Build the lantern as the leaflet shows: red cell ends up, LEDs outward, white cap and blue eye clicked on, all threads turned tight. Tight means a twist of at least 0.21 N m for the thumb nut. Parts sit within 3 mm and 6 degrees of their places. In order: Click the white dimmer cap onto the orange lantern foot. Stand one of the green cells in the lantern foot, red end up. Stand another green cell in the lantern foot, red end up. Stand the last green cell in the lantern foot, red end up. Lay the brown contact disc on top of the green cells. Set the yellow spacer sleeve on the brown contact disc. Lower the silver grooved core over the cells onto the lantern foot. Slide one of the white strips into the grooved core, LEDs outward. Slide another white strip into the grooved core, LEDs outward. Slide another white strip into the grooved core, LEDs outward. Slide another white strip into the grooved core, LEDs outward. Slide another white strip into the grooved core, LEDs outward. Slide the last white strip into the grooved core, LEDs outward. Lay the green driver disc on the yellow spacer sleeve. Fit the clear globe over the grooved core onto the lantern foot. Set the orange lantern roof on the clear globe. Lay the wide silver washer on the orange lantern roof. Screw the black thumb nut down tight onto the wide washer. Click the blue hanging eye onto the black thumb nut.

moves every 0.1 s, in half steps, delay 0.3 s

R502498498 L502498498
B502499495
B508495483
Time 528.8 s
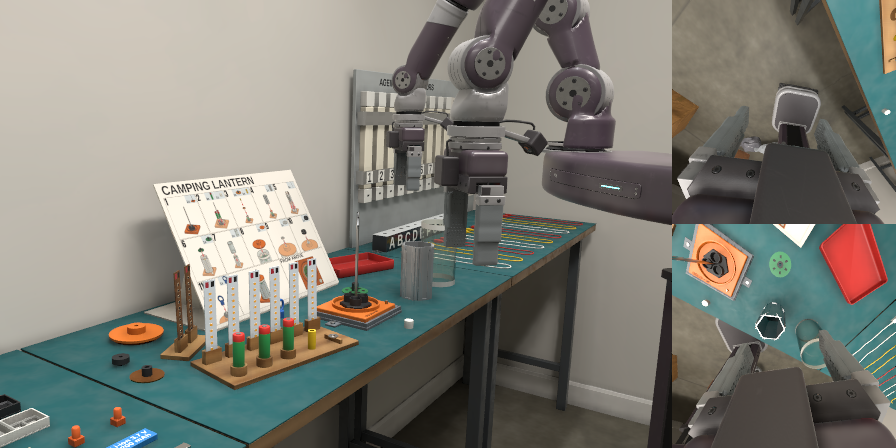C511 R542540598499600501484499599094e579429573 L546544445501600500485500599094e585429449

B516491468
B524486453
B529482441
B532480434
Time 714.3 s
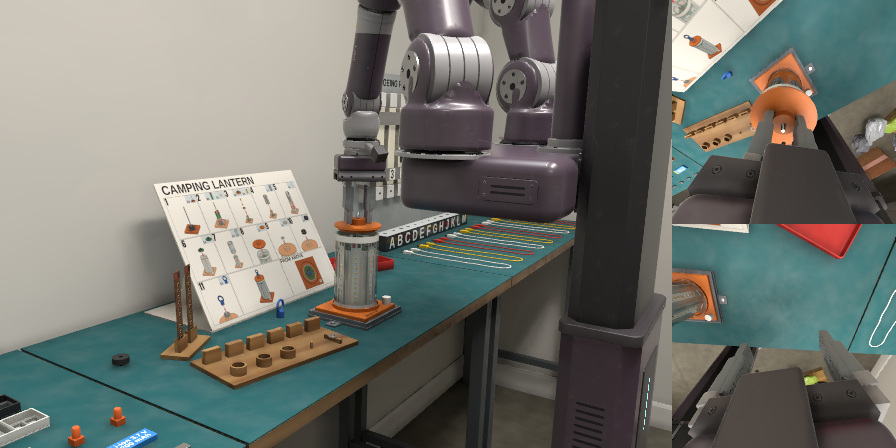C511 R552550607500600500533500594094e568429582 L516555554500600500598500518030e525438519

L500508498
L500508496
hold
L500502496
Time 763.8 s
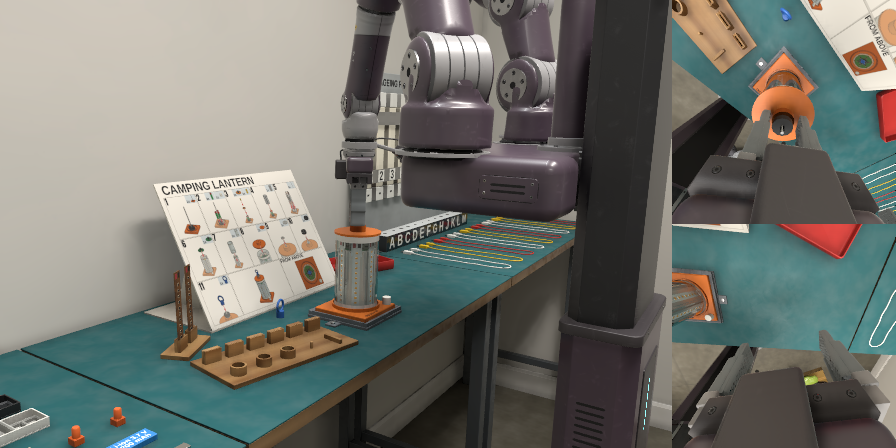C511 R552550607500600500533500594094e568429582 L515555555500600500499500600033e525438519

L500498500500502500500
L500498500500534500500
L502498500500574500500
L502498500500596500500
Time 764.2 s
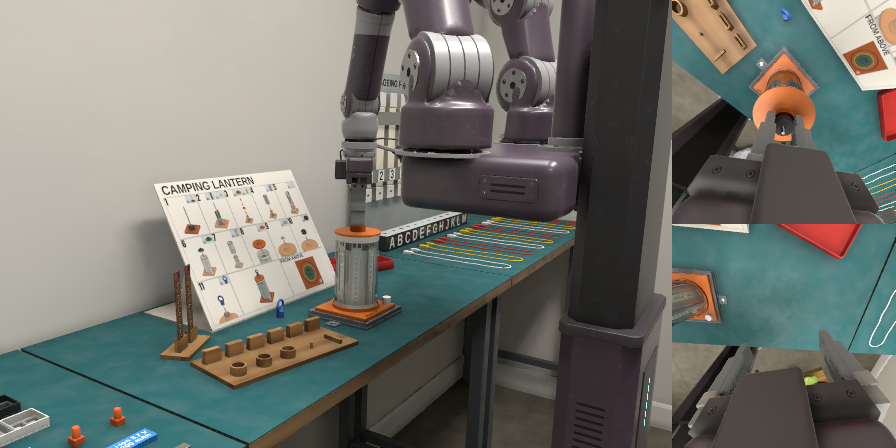C511 R552550607500600500533500594094e568429582 L515555554500600500500500600025e524438519

L502498500500604500500
L502498498500602500500
L502498498500600500500
L502498498500602502500
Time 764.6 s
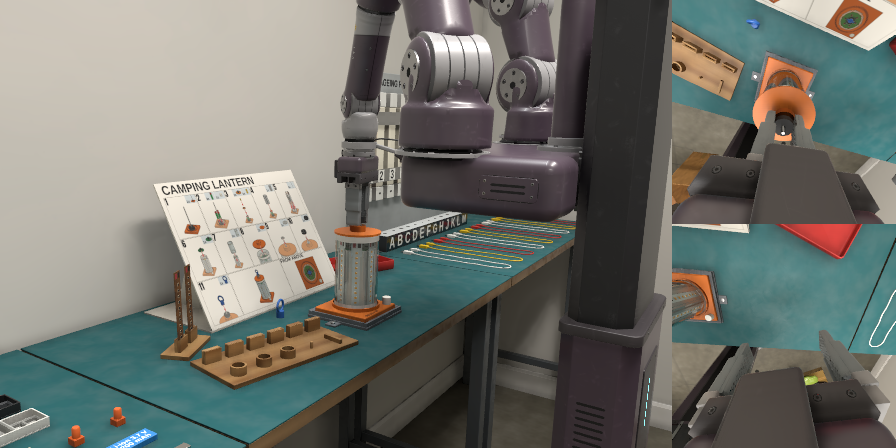C511 R551550607500600500533500594094e568429582 L515555555500600500560500580025e524438519

L502498498500602502500
L502498498500600502500
L502498498500602502500
L502498496500602502500
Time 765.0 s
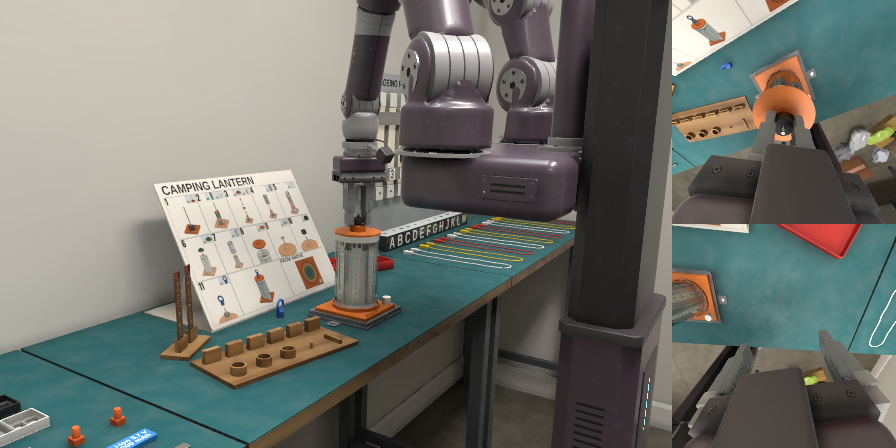C511 R552550607500600500533500594094e568429582 L516555555500600500599500517025e525438519

L502498496500602502500
L502498496502602502500
L502498496502600502500
L500498498500478500500
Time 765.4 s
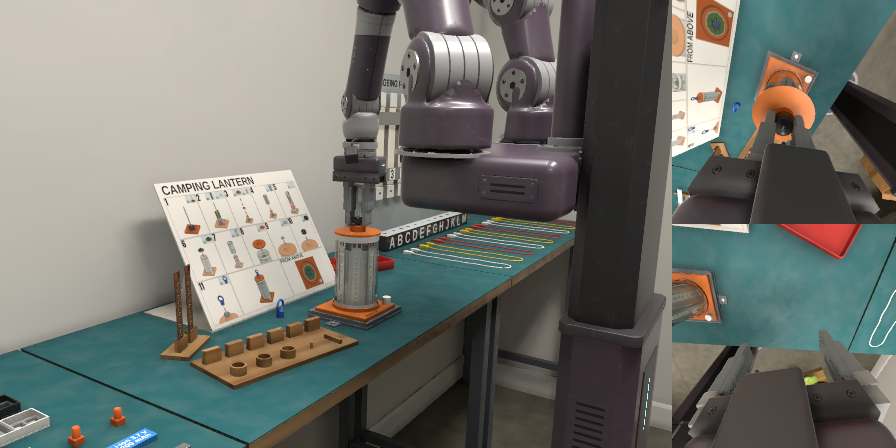C511 R552550607500600500533500594094e568429582 L516555555501600500582499443025e525438519

L500498498
hold
hold
hold
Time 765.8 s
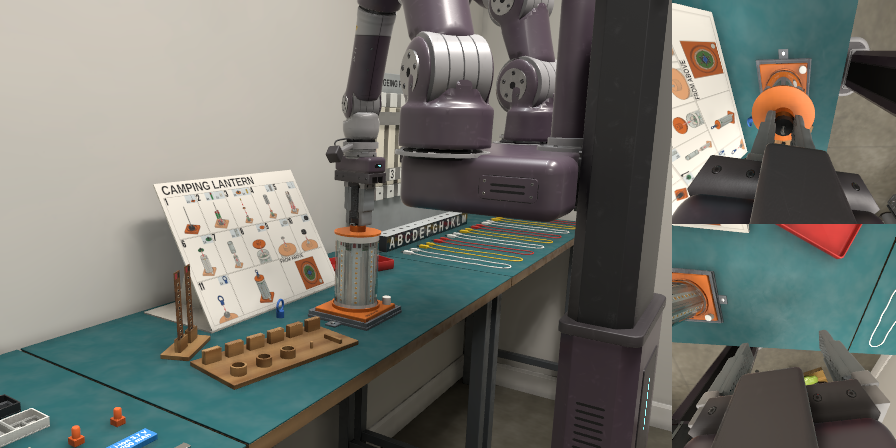C511 R552550607500600500533500594094e568429582 L516555555500600500576500436025e525438519

L500498498500516500500
L500498498500530500500
L502498498500538500500
L500498498500500500500
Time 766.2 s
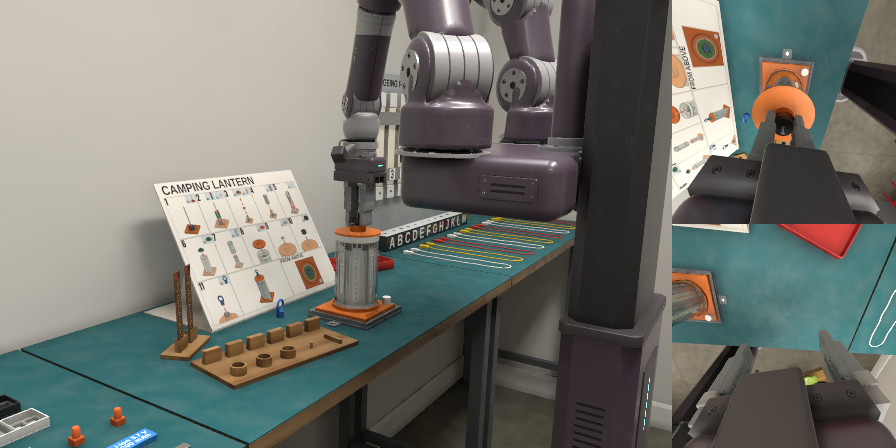C511 R552550607500600500533500594094e568429582 L516555555500600500574499433025e525438519

hold
hold
hold
hold
